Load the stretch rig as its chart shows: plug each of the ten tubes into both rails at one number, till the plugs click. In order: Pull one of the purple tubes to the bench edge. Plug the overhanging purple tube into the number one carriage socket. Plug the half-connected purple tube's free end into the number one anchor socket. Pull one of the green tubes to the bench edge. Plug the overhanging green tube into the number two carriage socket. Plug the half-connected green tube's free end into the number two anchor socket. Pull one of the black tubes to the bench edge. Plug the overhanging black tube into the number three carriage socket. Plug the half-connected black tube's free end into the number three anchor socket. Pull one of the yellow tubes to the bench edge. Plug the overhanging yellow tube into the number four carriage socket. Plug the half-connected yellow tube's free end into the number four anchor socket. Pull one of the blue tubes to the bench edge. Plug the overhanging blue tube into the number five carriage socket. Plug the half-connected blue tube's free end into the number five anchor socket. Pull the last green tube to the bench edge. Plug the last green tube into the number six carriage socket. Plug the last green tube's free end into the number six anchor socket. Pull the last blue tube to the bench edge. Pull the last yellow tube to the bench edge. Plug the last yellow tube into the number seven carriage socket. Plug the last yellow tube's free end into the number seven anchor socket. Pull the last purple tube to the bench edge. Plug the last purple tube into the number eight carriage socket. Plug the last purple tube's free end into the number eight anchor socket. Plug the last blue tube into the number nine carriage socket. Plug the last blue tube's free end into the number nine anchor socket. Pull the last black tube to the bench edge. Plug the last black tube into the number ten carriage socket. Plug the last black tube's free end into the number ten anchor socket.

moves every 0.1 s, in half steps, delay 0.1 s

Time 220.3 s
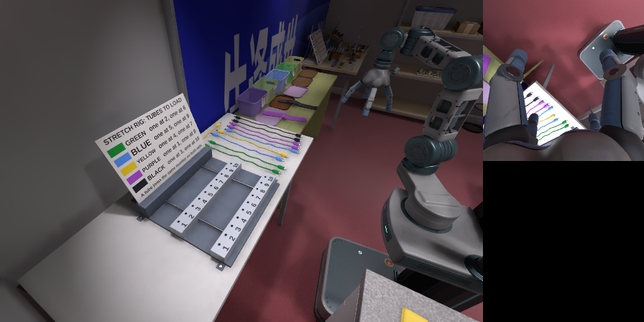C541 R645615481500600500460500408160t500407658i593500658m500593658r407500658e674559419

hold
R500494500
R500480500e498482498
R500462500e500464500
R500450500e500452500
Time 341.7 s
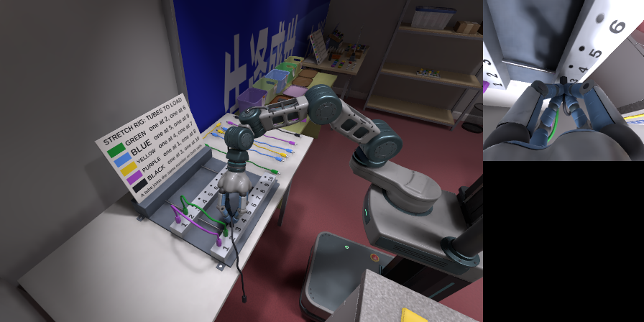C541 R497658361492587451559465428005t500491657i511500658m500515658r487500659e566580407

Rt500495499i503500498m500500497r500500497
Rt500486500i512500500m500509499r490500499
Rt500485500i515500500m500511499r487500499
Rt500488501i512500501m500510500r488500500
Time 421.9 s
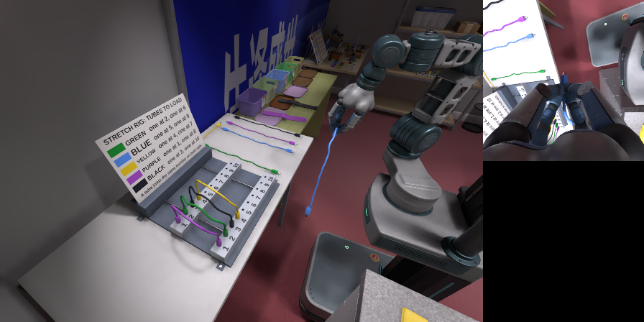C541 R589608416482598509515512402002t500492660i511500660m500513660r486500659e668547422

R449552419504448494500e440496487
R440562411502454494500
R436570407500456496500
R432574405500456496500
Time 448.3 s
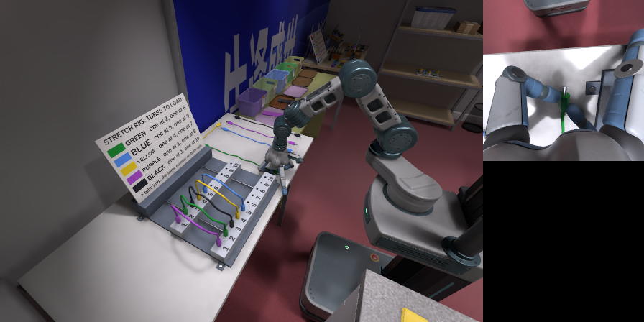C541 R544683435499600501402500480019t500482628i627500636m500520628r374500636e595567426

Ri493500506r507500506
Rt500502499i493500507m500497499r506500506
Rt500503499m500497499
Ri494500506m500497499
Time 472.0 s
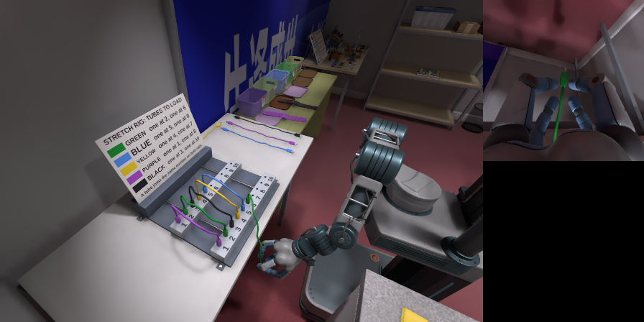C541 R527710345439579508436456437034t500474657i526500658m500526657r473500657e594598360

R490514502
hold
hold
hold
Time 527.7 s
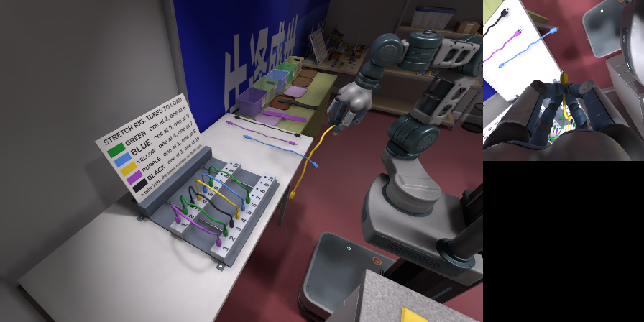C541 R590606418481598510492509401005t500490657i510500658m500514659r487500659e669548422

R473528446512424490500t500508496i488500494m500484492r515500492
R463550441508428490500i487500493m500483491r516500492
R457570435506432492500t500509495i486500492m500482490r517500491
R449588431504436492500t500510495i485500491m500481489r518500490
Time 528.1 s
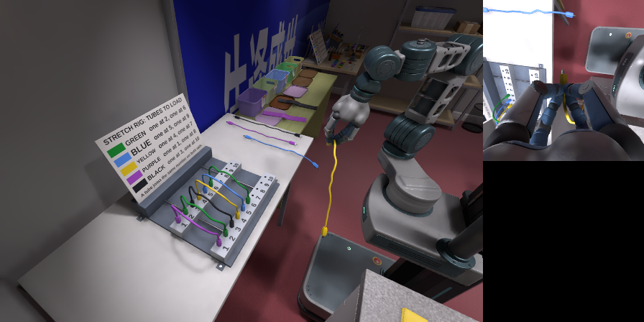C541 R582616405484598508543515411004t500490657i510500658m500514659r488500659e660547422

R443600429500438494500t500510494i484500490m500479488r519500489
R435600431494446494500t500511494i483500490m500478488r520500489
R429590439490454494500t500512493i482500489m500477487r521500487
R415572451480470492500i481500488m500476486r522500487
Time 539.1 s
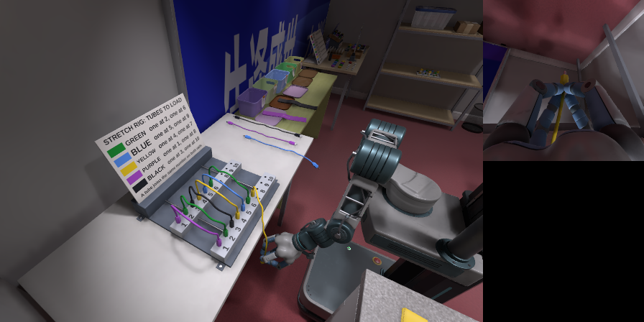C541 R530712353439579508436456437008t500489658i513500658m500516657r485500658e591596360

Rt500507499i499500499m500496500r506500500
Rt500508499m500495500r507500499
Rt500508498m500493499r508500498
Rr504500498
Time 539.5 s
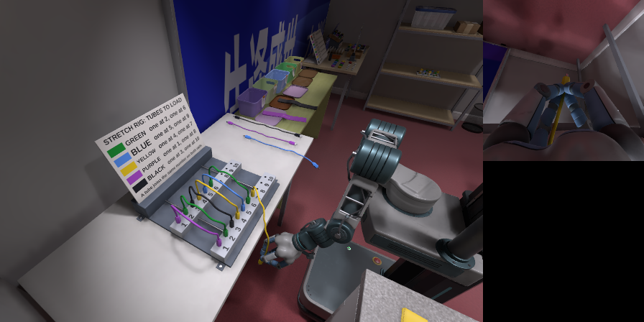C541 R530712353439579508436456437003t500491660i514500658m500514659r486500660e591596360

Ri497500499m500496498r506500497
Rt500515492i486500493m500485492r517500491
Rt500522487i475500486m500474484r528500483
Rt500527482i469500479m500467477r535500476
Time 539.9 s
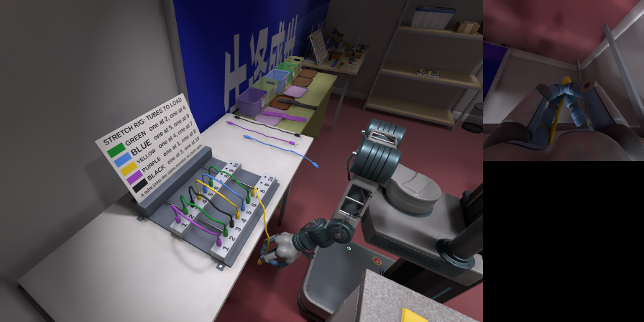C541 R530712353439579508436456437002t500492660i512500658m500513659r486500660e591596360

Ri471500480
hold
hold
hold
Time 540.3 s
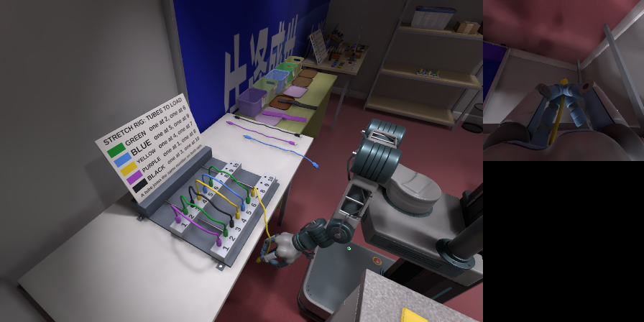C541 R530712353439579508436456437002t500492660i510500657m500513659r487500659e591596360

R508492498
R520480498
R536460497
R548446501
R554430509500496498500
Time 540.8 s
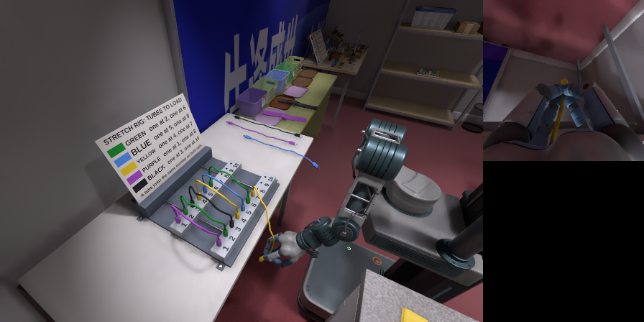C541 R534708352439579508436456437002t500492660i510500657m500513659r487500659e595592360

R552418521502492496500e541410533
R547402543502486494500t500526483
R541392559502478492500
R537382575502474492500
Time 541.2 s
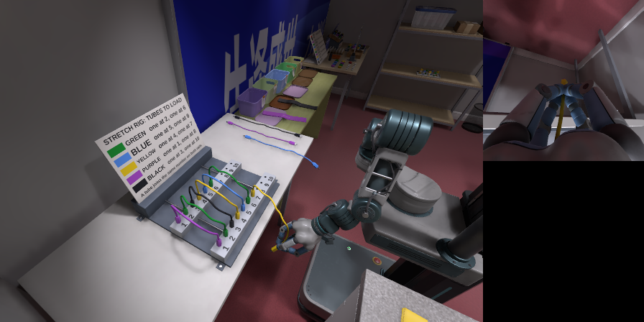C541 R545691356440580504439458433002t500492660i510500657m500513659r488500659e604574368

R531378583502470492500e575396659
R521380584502470492500e599420664
R507386586500472492500e611448644
R481396582500478494500
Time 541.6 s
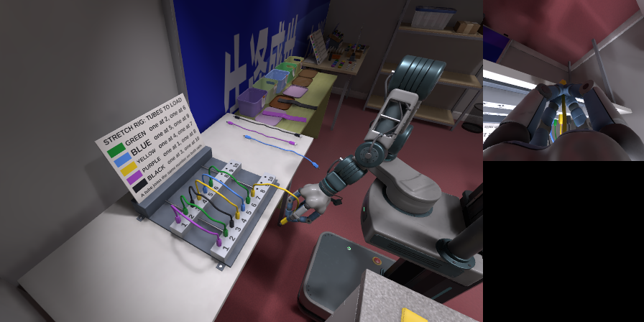C541 R552667372445583493451462422002t500492660i510500657m500513659r488500659e619553398

R453406581500482498500
R421422579500490498500
R399436580500494498500
R385452574500498498500
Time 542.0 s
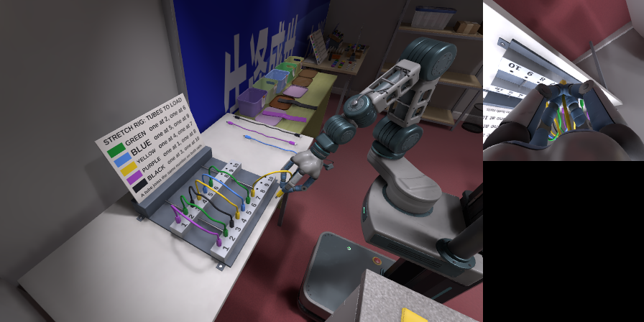C541 R541646391449585486460463416002t500492660i510500657m500513659r488500659e629549415

R379466566500500496500
R377480558502500492500
R375494550504500490500
R375506542506502486500
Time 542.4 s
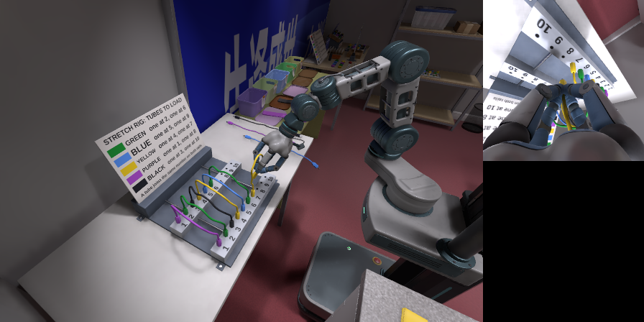C541 R520640403453587486460465415002t500492660i510500657m500513659r488500659e615552417

R375514538506502486500
R379520534506500486500
R389524530504500486500
R424532521504502492500
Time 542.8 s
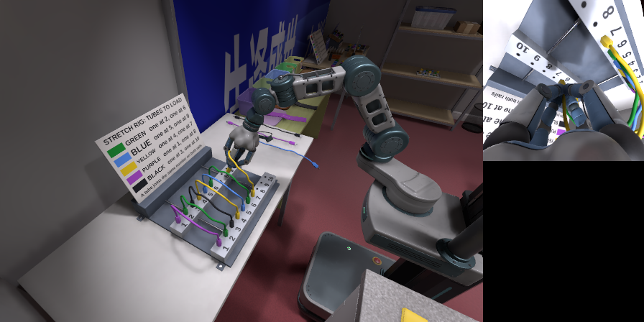C541 R494643411463592489456473414002t500492660i510500657m500513659r488500659e587563416

R460540511502502498500
R488526506
hold
hold
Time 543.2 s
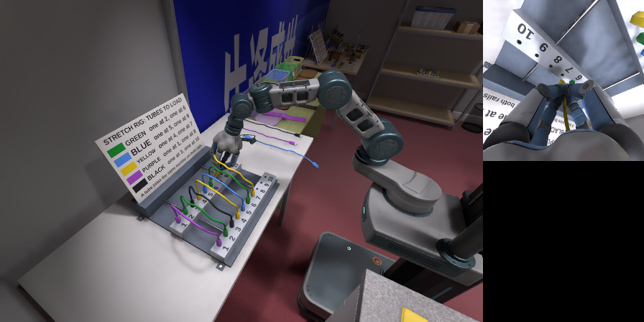C541 R484650414468594490455476414002t500492660i510500657m500513659r488500659e574572416

hold
hold
R508510496
R512520494
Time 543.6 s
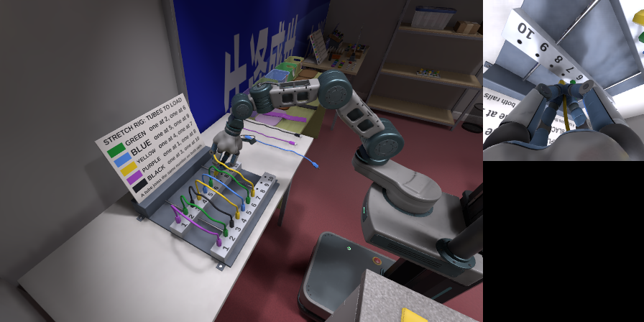C541 R484650414467594491455476414002t500492660i510500657m500513659r488500659e575572416

R508520496
R498516498
R490512498
R486510498
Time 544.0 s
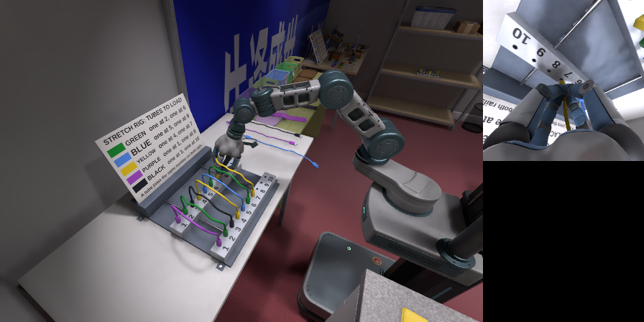C541 R485654413467594491455476414002t500492660i510500657m500513659r488500659e574572416

R484510502
R484514504
R488522504t500523486i476500484m500471481r530500481
R494530502t500520489i482500489m500476486r524500486
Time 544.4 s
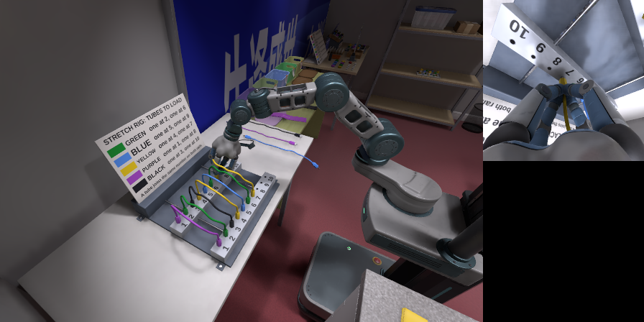C541 R482655414467594491455476414002t500492660i510500657m500513659r488500659e572575416

R498534502t500516492i487500493m500482490r518500490
R500542500t500511494i493500496m500488494r512500494
Ri493500496
R500530498m500488494
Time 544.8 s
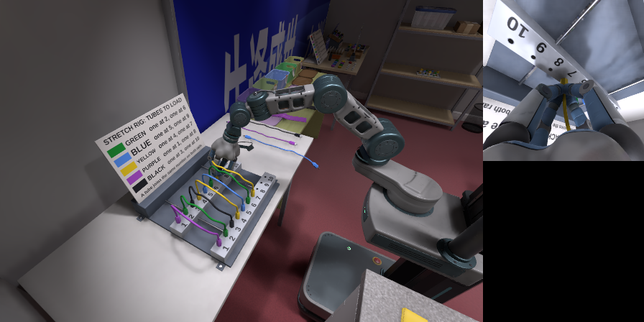C541 R481658414466594491455475414002t500492660i511500657m500513659r488500659e571576416

hold
hold
R498518498
R498508498
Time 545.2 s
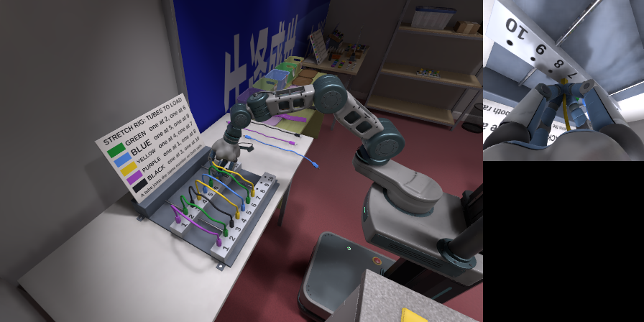C541 R481658414465593491455475414002t500492660i511500657m500513659r487500659e571576416

R498498498
R500490498
R500494498
Rt500512494r514500494
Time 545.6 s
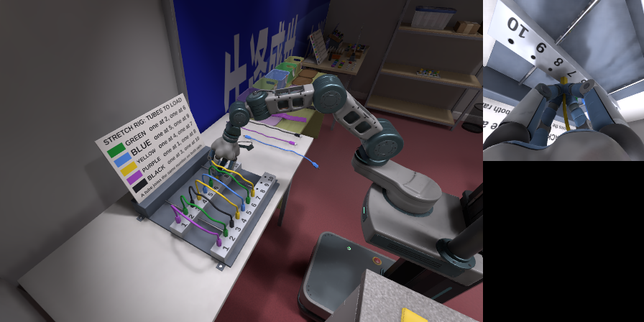C541 R481657414467594491455476414003t500492660i511500657m500513659r487500659e571575416

R500498500t500513494i490500495m500486493r515500493
Rt500514493i489500494m500485492r516500492
Rt500515492i488500493m500484491r517500491
Rt500512493i490500494m500486492r515500492
Rt500500496i500500498m500497496r504500496
Rt500487498i511500500m500509498r491500498
Rt500483498i515500501m500513499r487500499
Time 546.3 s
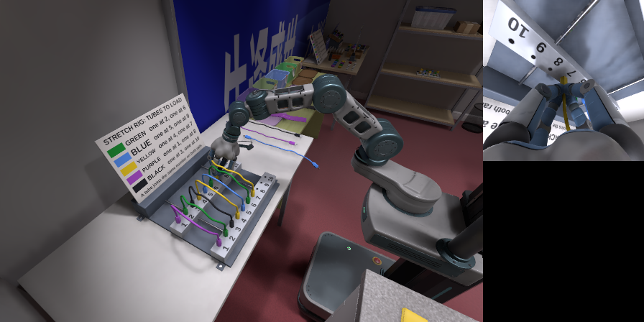C541 R481656414467594491455476414003t500491660i511500657m500514659r487500659e571575416

Rt500484499m500513499r486500499
Rt500492500m500511500r492500500
Rm500507500r497500500
Rm500505500
